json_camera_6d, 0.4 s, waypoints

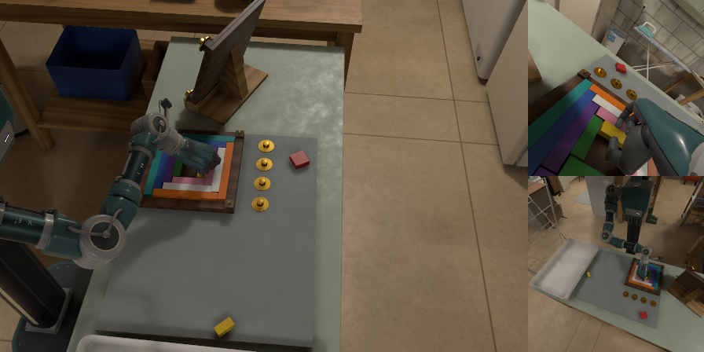R -170 -23 1386, 2 52 85, 100 4 -5, 8, tips 18 30 107, 18 62 109, 6 45 63, -10 43 56, -22 42 51. Base. Camera 1144, -1 -59 -81
{"arm": {"position": [-0.170, -0.023, 1.386], "rotation": [0.057, -0.852, 0.520, 0.998, 0.038, -0.046], "gripper": 0.008, "thumb": [0.018, 0.030, 0.107], "index": [0.018, 0.062, 0.109], "middle": [0.006, 0.045, 0.063], "ring": [-0.010, 0.043, 0.056], "little": [-0.022, 0.042, 0.051]}, "base": [0.000, 0.000, 0.000]}

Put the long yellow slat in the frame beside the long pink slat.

{"arm": {"position": [-0.171, -0.023, 1.386], "rotation": [0.056, -0.845, 0.532, 0.998, 0.036, -0.049], "gripper": 0.010, "thumb": [0.018, 0.029, 0.107], "index": [0.018, 0.064, 0.109], "middle": [0.006, 0.045, 0.063], "ring": [-0.010, 0.042, 0.056], "little": [-0.021, 0.042, 0.051]}, "base": [0.000, 0.001, 0.000]}
